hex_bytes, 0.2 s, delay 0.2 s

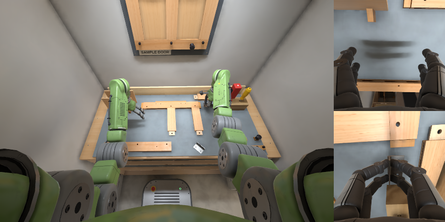R 291 713 529, -1 100 0, 2 0 100, 0, tips 18 -5 145, 18 7 145, -18 5 145, -18 -6 145. L -234 679 425, -1 100 0, 100 1 0, 126, tips 18 74 147, 18 -74 147, -18 -74 147, -18 74 147. Base. Head 0 56. Camera 783, -1 83 56, 100 1 0

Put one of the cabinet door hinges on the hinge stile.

8198037FB800800800FFF8008008008008008008008008008008008008067E780A7F97FF8000008008008008008008008008008008008008007F1A7680B800800
